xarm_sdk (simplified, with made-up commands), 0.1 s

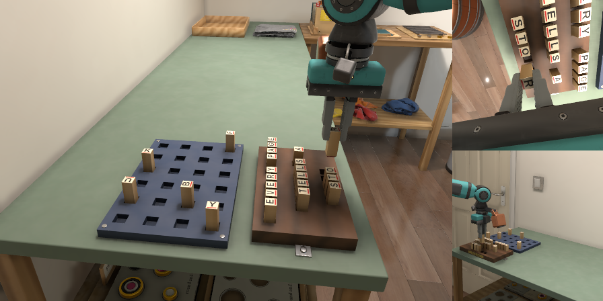R 647 193 104, 0 0 -100, 65 76 0, 17. Camera 299 655 371, 72 -49 -49, -56 -83 1
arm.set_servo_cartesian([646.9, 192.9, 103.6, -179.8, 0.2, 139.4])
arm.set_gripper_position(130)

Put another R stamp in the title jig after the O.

arm.set_servo_cartesian([646.4, 193.0, 87.3, -179.9, 0.2, 139.4])
arm.set_gripper_position(0)
